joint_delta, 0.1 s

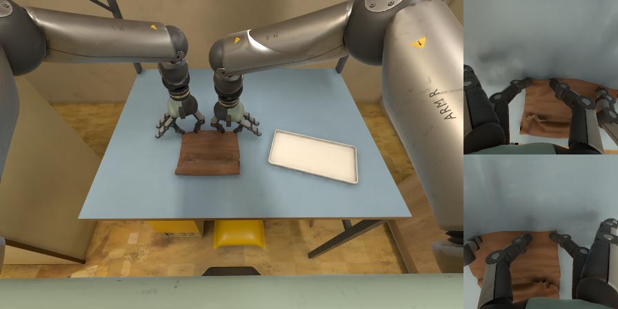R joints 106 -1 -128 75 -54 18 -100, 618 4 19, 13 0 -99, -1 -100 -1, 28, tips 0 -23 145, 23 98 133, 0 22 146, -23 102 129. L joints 105 15 -127 74 -62 25 -113, 619 145 19, -5 -1 -100, 12 -99 1, 28, tips 0 24 145, 23 -103 129, 0 -22 147, -23 -102 130. Torso joints 676. Base. Camera 128 0 572, 57 -1 -82, -1 -100 0

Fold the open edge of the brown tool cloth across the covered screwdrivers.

R499499500499500500500493t500505500i500505496m500496500r500500500 L499500500500501500500493t500496500i500501501m500505500r500500500 B500500500
